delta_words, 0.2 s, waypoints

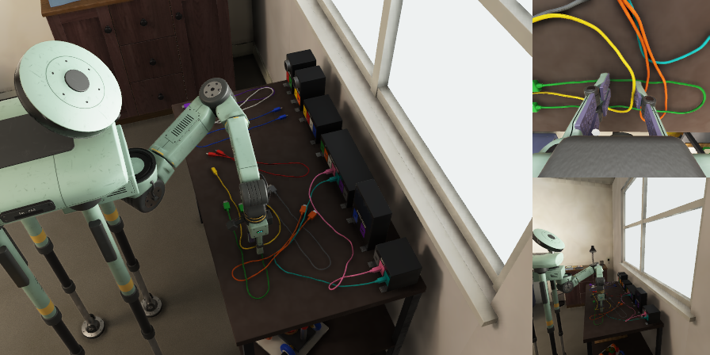R -67 1452 942, 1 100 0, 29 0 -96, 37. Base. Camera 1483, -2 77 64, 100 3 0

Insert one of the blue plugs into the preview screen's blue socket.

R up 33 away 5 B500500500
